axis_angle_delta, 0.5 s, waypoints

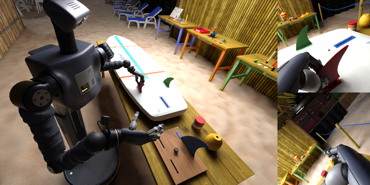R 488 -69 453, 15 98 -10, 99 -15 -1, 96, tips 15 -12 123, 21 106 124, 4 106 125, -13 107 122, -28 104 102. L 235 501 169, 29 -30 -91, -84 -54 -9, 2, tips 15 -39 124, 21 -57 125, 4 -55 125, -13 -51 121, -28 -53 110. Base. Camera 555 -428 895, -25 73 -64, 91 40 9

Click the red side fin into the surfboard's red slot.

right position: 0.1 0.0 0.0
left position: -1.0 0.2 -1.2; rotation: -0.23 -0.97 0.00 6.8; gripper: 0.0; thumb: -0.2 -1.3 -0.5; index: -0.1 0.9 -0.3; middle: 0.0 0.3 -0.1; ring: 0.1 0.2 -0.1; little: 0.0 0.0 0.0
base: 0.0 0.0 0.0
